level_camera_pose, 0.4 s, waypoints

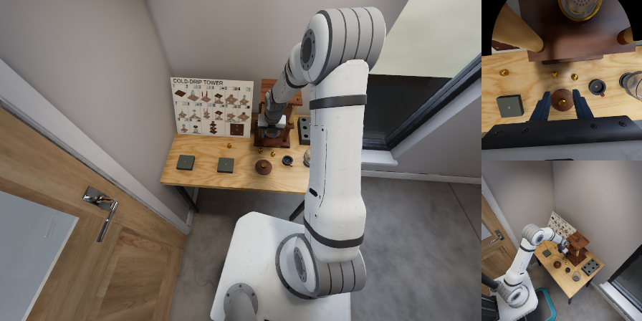R 129 674 547, 1 100 9, 100 0 -9, 39. Camera 844, 0 85 52, 100 0 0
R532668387501600509600500491039

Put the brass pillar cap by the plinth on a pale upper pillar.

R527700391501599512600500492039
